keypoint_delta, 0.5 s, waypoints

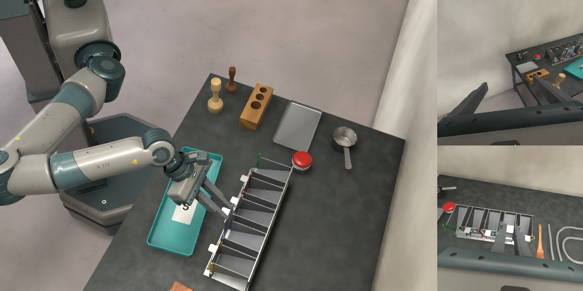R 40 1021 444, 60 76 -25, -39 0 -92, 19. L 97 928 1271, 65 50 -58, -65 -3 -76, 128. Camera 2051, 2 85 53, 100 -3 0

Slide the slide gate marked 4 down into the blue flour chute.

R500509501493500482508500516 L500500500500500500500500500
